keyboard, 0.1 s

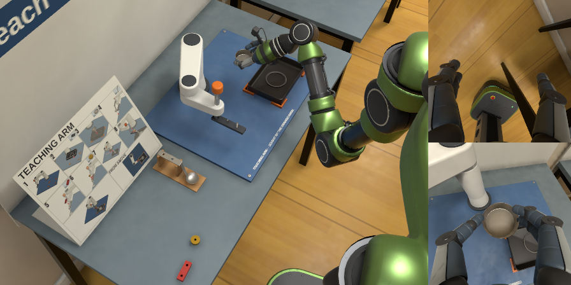R 110 1097 1108, -52 67 54, 65 -11 76, 53, tips 0 -36 145, 12 29 146, -12 38 147. L -250 1363 199, -12 99 8, -19 -10 98, 126, tips 0 75 145, 12 -74 147, -12 -74 147. Base. Camera 2092, 1 82 57, 100 -1 0

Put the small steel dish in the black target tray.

R> d16 f15 w9 x14
